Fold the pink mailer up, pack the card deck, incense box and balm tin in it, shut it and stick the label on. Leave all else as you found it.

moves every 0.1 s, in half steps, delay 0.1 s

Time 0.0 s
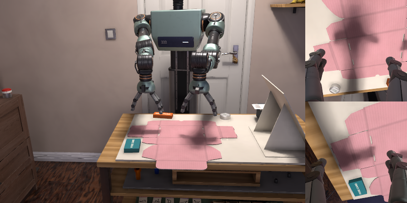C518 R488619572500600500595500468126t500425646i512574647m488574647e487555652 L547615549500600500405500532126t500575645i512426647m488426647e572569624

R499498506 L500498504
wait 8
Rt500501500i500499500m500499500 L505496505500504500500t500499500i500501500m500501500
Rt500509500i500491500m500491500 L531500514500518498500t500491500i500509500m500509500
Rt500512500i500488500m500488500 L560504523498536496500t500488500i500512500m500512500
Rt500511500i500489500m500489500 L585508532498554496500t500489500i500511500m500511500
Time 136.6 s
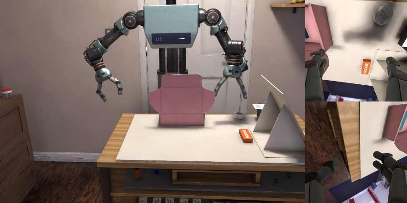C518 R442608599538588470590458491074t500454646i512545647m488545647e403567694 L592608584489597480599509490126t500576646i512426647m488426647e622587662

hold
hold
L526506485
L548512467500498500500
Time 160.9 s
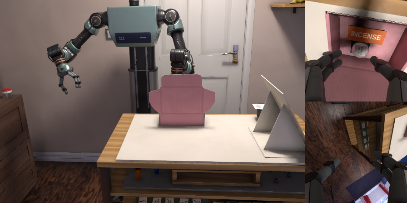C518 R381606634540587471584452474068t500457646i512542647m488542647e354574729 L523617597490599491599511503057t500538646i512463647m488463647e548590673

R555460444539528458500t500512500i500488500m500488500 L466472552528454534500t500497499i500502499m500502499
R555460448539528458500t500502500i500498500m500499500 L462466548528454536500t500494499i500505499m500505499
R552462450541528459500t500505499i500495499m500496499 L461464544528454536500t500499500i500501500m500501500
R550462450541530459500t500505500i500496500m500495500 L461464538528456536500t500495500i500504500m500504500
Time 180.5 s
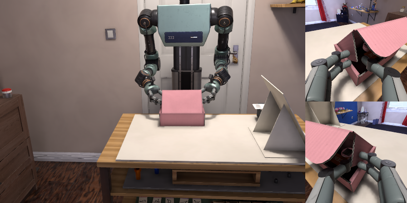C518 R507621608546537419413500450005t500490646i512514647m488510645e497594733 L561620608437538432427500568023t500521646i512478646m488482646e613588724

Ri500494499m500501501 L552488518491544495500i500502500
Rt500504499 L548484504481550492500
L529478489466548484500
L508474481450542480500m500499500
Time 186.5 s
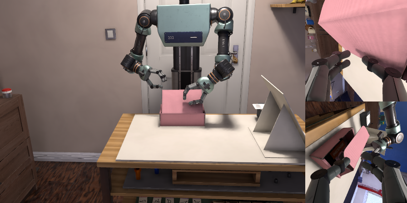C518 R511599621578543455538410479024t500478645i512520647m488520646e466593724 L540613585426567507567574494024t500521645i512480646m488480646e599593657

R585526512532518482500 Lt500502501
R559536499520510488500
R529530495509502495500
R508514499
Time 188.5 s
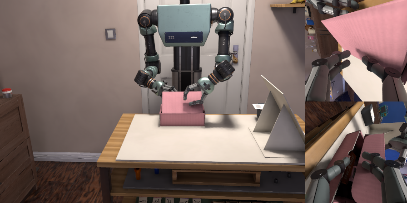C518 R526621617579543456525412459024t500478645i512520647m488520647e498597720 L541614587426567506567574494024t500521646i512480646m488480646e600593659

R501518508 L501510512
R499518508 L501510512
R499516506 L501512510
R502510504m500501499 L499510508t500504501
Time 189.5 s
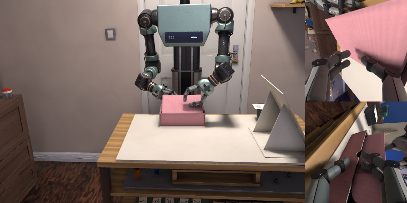C518 R526627619578544456525412459023t500478645i512520647m488518646e497597722 L541616588426567506567574493022t500519644i512480646m488480646e600594661

R493494511m500504501 L498516516502498500500
R489488529m500505501 L498520518t500509503
R477478538 L498520520t500510503
R463472538m500503501 L498518518t500510503
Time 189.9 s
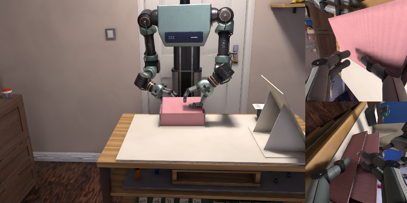C518 R525627620578544456526413459023t500478645i512520647m488518646e496596725 L541618589426567505567574494021t500518644i512480646m488480646e600595663

R460472531m500499500 L501516512
R467476524 L501516510
R480484514 L501514506t500507502
L501512506
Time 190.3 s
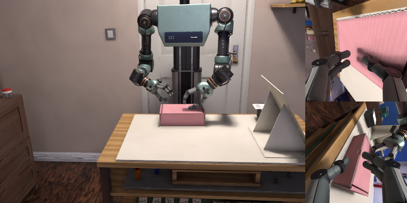C518 R518621628578544456525413459025t500478645i512520647m488521647e485595732 L541621592426567506567574494025t500522646i512480646m488480646e600595665

Rm500499500 L502512504
L500510504
R500500502
hold
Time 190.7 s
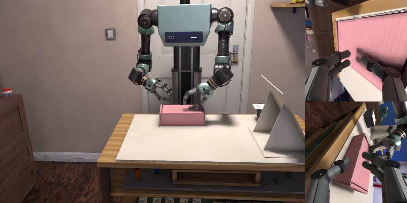C518 R517620628578543456525412459025t500478645i512520647m488520647e483594732 L541622592426567506567574494022t500519645i512480646m488480646e600595666

Lt500510503
Lt500511503
R494496501500498502500 L500498504t500512503i500499500m500499500
R472492499499496510500 L502470502500496500500t500513503
R448486496498494518500 L513450495498484498500
R424480493497490528500 L534462482495462495500t500503500
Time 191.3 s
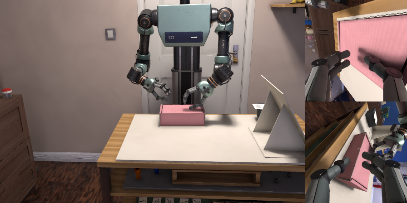C518 R513620628577547457530414459025t500478645i512520647m488520647e480594732 L541618592426567504567574495032t500529647i512479646m488479646e600596666

R408476491496488534500 L557488475493444493500t500494498
R400474490495486540500 L574502473493436493500t500492498
R400476492495486540500 L582502472491436495500t500493498
R398476490495486540500 L588502472486436498500t500496499
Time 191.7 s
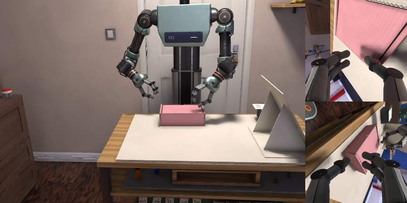C518 R493615626567564462554423465025t500478645i512520647m488520647e458589728 L554616586434570473568571519029t500525646i512479646m488479646e608597674

R398476490495486540500 L590500472481436504500
R396476490495486540500 L588494470475438511500
R400476492495488538500 L582488470470444519500
R408478493494488536500 L580482471465448522500
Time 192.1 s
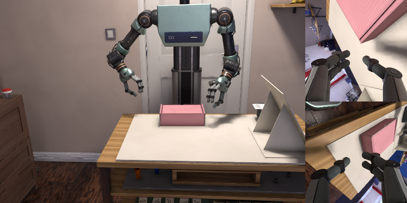C518 R474612624553578466574438473025t500478645i512520647m488520647e437577723 L570615579449564442555576535026t500522645i512479646m488479646e621597688

R422480493494490530500 L578478475463450524500
R448486496498494520500 L572478484463456524500
R466490498498496514500 L571478492465462522500
R482496500499498508500 L563480497472468517500
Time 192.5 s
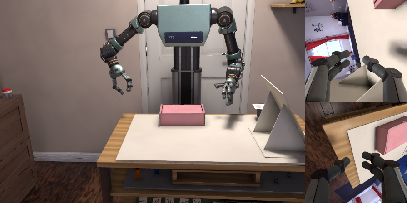C518 R457608622538586466587454481025t500478645i512520647m488520647e426566721 L586611573466539414529591529026t500522645i512479646m488479646e630593699

L546486503480478512500
R500498502500500502500 L536492504485484510500
L532492506487486509500
L530490506487486509500
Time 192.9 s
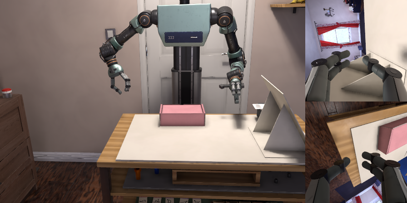C518 R455608622535588466589458482025t500478645i512520647m488520647e425565720 L598607573479520404515597517026t500522645i512479646m488479646e634590704

L530492506489486509500
L532492506489486509500
L533492508487484509500
L537492512487484509500
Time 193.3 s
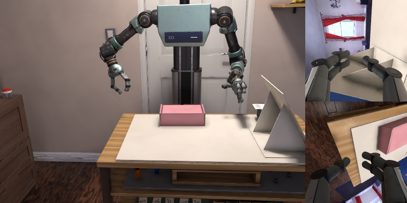C518 R455608622535588466589458482025t500478645i512520647m488520647e425565720 L604606574487511401508599510026t500522645i512479646m488479646e635589706

L537490514487484509500
L539488515487486509500
L531492512489488507500
L515496506494494503500
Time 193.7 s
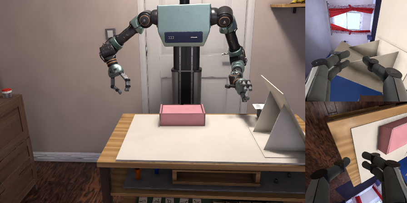C518 R455608622535588466589458482025t500478645i512520647m488520647e425565720 L612604577497502400501600502026t500522645i512479646m488479646e637588709

hold
hold
hold
hold
hold
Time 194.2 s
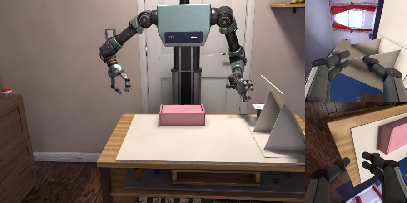C518 R455608622535588466589458482025t500478645i512520647m488520647e425565720 L613604577499500400500600500026t500522645i512479646m488479646e637588710

R504498502
hold
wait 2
B496498505
B486494520
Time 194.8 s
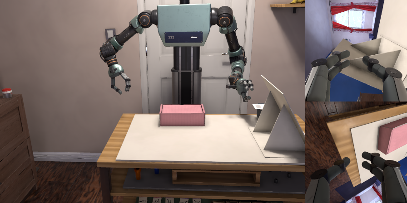C518 R455608622535588466589458482025t500478645i512520647m488520647e425565720 L613604577499500400500600500026t500522645i512479646m488479646e637588710

B473487538
B465483549
B464483549
B473488536
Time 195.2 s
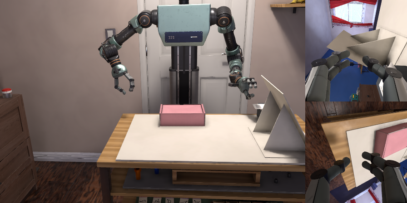C518 R462608623538588470590458490025t500478645i512520647m488520647e422564719 L623604592508501400500600501026t500522645i512479646m488479646e634587728

B487494517
hold
hold
hold
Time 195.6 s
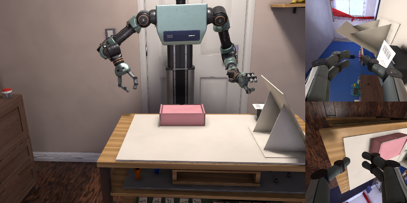C518 R465607627540587472591458496025t500478645i512520647m488520647e421566718 L628603607515500401501600500026t500522645i512479646m488479646e631588741

L501496506
hold
hold
hold
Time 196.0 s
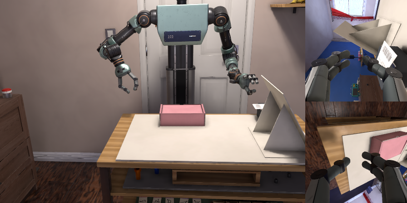C518 R466608625540588472591458496025t500478645i512520647m488520647e421565718 L629604605515500401500600500026t500522645i512479646m488479646e631588740

hold
hold
hold
R515498490500500496500 L502526504
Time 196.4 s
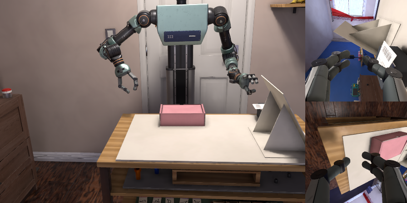C518 R466608625540588472591458496025t500478645i512520647m488520647e421565718 L628604605515500401500600501026t500522645i512479646m488479646e631588740

R531500474503498492500 L503556504
R550502456503498488500 L504580502
R561502445505498489500 L504586502
R570504438506498487500 L502580502
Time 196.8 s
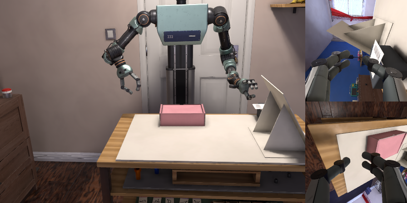C518 R471608620544586474588453496025t500478645i512520647m488520647e431577711 L629613606515500401501600500026t500522645i512479646m488479646e627590739

R572502436506498485500 L502560504
R574502436506498483500 L502532504
R572502438506496483500
R572502436506496485500
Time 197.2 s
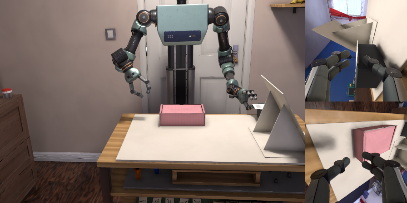C518 R486609607554581479583444495025t500478645i512520647m488520647e454588694 L629627606515500401500600500026t500522645i512479646m488479646e623592736

R570502436504498484500 L500498502
R568502440504498484500
R557504448504498486500
R543502461503498490500
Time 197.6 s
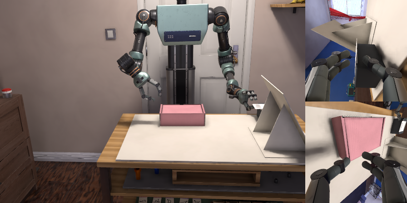C518 R501610593564575484575435495025t500478645i512520647m488520647e469587680 L629627606515500401500600500026t500522645i512479646m488479646e623592736

R527500475503500494500
R516498488
hold
hold
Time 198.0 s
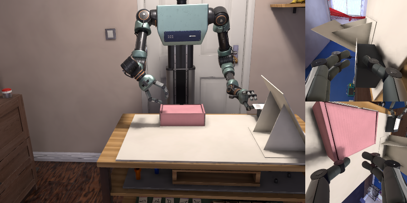C518 R508610587568572486572431494025t500478645i512520647m488520647e474584673 L629627606515500401500600501026t500522645i512479646m488479646e623592736

hold
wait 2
R498498502
hold
R498498502
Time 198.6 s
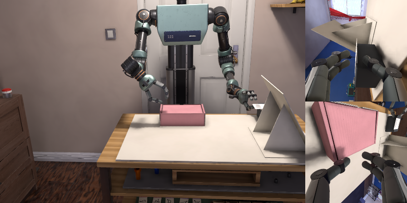C518 R508610587568572486572431494025t500478645i512520647m488520647e474584673 L629627606515500401500600500026t500522645i512479646m488479646e623592736

hold
hold
hold
L502498484
L504498466
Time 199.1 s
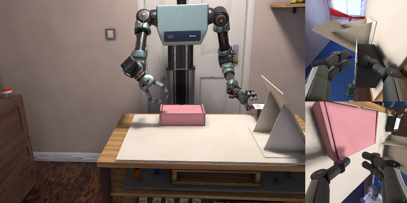C518 R508610587568572486572431494025t500478645i512520647m488520647e474584673 L629627606515500401500600500026t500522645i512479646m488479646e623592736

R500498502 L505498458
L504498464
L502498480
hold
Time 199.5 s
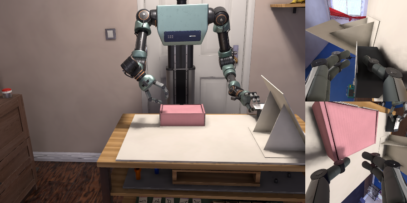C518 R508610587568572486572431494025t500478645i512520647m488520647e474584673 L630627599515500401500600500026t500522645i512479646m488479646e623594729

L500498502
hold
Rt500504500i500495500m500495500 Lt500496500i500504500m500504500
Rt500505500 Lt500495500i500505500m500505500
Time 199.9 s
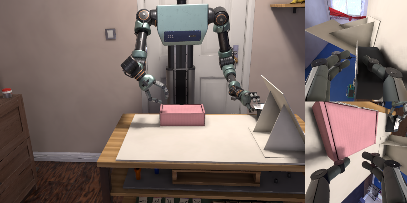C518 R508610587568572486572431494025t500478645i512520647m488520647e474584673 L630627598515500401500600500026t500522645i512479646m488479646e623594728

Ri500495500m500495500
Rt500501500i500499500m500499500 Lt500495500i500505500m500505500
Rt500505499i500496499m500496499 Lt500495500i500505500m500505500
Rt500502500i500498500m500499500 Lt500495500i500505500m500505500
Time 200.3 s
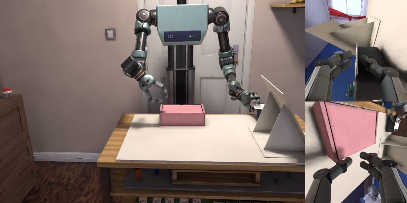C518 R508610587568572486572431494015t500483645i512516647m488515647e474584673 L630627598515500401500600500015t500517645i512484647m488485646e623594728

Rt500504499i500496499m500496499 Lt500495500i500505500m500505500
Rt500499500i500501500m500501500 Lt500495500i500505500m500505500
Ri500501500m500501500 Lt500495500i500505500m500505500
Rt500499501 Lt500495500i500505500m500505500
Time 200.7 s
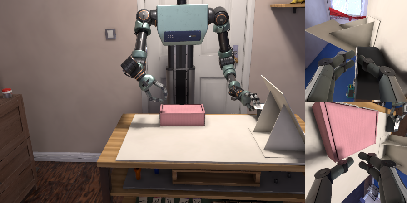C518 R508610587568572486572431494010t500486645i512513646m488513646e474584673 L630627598515500401500600500005t500511645i512489647m488489647e623594728

L500496502t500495500i500505500m500505500
L500482502t500497499i500503499m500502499
L500466502t500493496i500505497m500505497
L502452500t500488493i500508495m500507495
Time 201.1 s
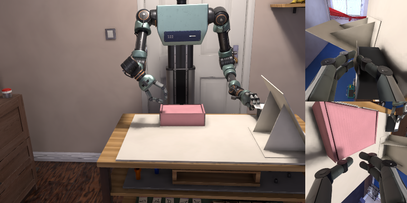C518 R508610587568572486572431494012t500485646i512514646m488514646e474584673 L630625598515501401500600501000t500509646i512493647m488494647e623594729

L500442500t500484492i500508496m500508496
L486426498496506502500t500480490i500507497m500507497
L470428500502512504500t500487494i500508496
L466438498502512504500t500491496i500507497m500506498
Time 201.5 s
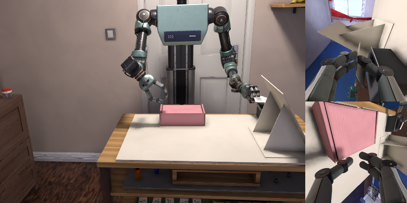C518 R508610587568572486572431494012t500485646i512514646m488514646e474584673 L629615597514500401500600500000t500509645i512496645m488496644e626592732

L470464498502510504500
L476480501502510502500i500506497
L476482501500510502500
L476480501500510502500
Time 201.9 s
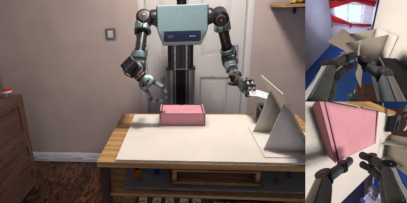C518 R508610587568572486572431494012t500485646i512514646m488514646e474584673 L622606597505502400497600502000t500509646i512496645m488496645e628591733

L476480501502510504500m500506497
L478480501502510504500
L476482501502510502500
L476482501502508502500
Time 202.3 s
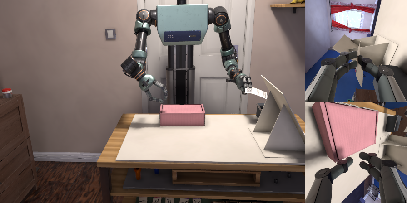C518 R508610587568572486572431494012t500485646i512514646m488514646e474584673 L617602597497503400494600503000t500509646i512496645m488496645e629591734

L476482501502508502500
L476480501502510502500
L477482503502510502500
L477482503502510504500
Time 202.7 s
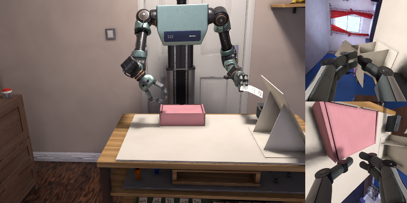C518 R508610587568572486572431494012t500485646i512514646m488514646e474584673 L612599597491504400493600505000t500509646i512496645m488496645e628591734

L477482505502510504500
L477480505500510502500
L477480505500508502500
L477482503502508502500
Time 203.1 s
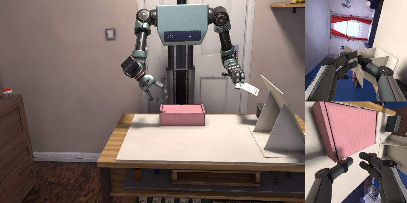C518 R508610587568572486572431494012t500485646i512514646m488514646e474584673 L607595597484505401491599506000t500509646i512496645m488496645e628591734

L477480503502510502500
L477480505502510502500
L477482505502510504500
L475480505502510504500
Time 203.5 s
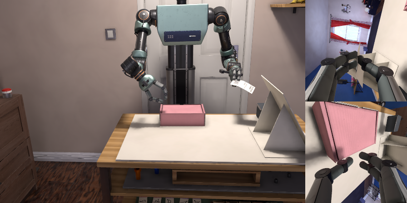C518 R508610587568572486572431494012t500485646i512514646m488514646e474584673 L602592597479505402490599508000t500509646i512496645m488496645e628591733

L459472505502516504500
L432460510503526508500t500492497i500507497m500507497
L412450512505536511500
L396458514507544513500t500491496i500508496m500507496
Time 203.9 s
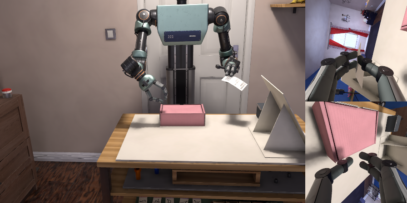C518 R508610587568572486572431494012t500485646i512514646m488514646e474584673 L591585599464506407486598512000t500509646i512496645m488496645e625593732

L382472512508550517500t500489495i500509496m500508496
L378498510508554517500t500487494i500510495m500509495
L385524504508554517500m500510495
L397548500508550515500t500486493i500511495
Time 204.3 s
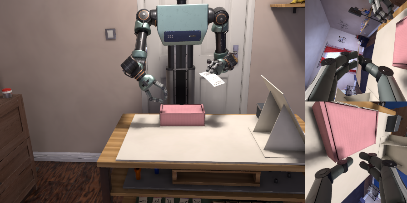C518 R508610587568572486572431494012t500485646i512514646m488514646e474584673 L566582601434505425481596523000t500509646i512496644m488497644e612597724

L414560496506544515500
L428566497507540513500
L436566498507540511500
L444562499507538511500
